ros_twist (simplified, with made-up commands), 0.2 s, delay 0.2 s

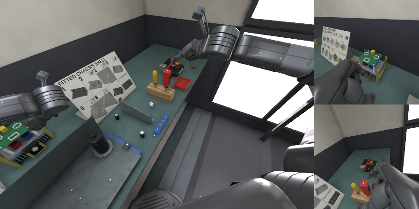R 537 -256 383, 55 54 -64, 70 -71 0, 47, tips 15 4 125, 15 89 125, 6 44 74, -10 40 66, -21 39 60. L 485 331 221, 50 13 -85, 18 -98 -4, 27, tips 15 -18 124, 15 -76 126, 6 -44 74, -10 -40 66, -21 -39 59. Base. Head -16 47. Camera 59 -29 631, 66 -18 -73, -27 -96 -1

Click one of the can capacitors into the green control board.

right_twist: {linear: {x: 0.000, y: 0.000, z: 0.000}, angular: {x: 0.00, y: 0.00, z: 0.00}}
right_gripper: {position: 0.047}
right_thumb: {thumb_x: 0.000, thumb_y: 0.000, thumb_z: 0.000}
right_index: {index_x: 0.000, index_y: 0.000, index_z: 0.000}
right_middle: {middle_x: 0.000, middle_y: 0.000, middle_z: 0.000}
right_ring: {ring_x: 0.000, ring_y: 0.000, ring_z: 0.000}
right_little: {little_x: 0.000, little_y: 0.000, little_z: 0.000}
left_twist: {linear: {x: -0.052, y: -0.230, z: -0.005}, angular: {x: 0.02, y: 0.07, z: -0.65}}
left_gripper: {position: 0.027}
left_thumb: {thumb_x: 0.000, thumb_y: 0.000, thumb_z: 0.000}
left_index: {index_x: 0.000, index_y: 0.000, index_z: 0.000}
left_middle: {middle_x: 0.000, middle_y: 0.000, middle_z: 0.000}
left_ring: {ring_x: 0.000, ring_y: 0.000, ring_z: 0.000}
left_little: {little_x: 0.000, little_y: 0.000, little_z: 0.000}
cmd_vel: {linear: {x: 0.000, y: 0.000}, angular: {z: 0.00}}
head: {pan: 0.00, tilt: 0.00}
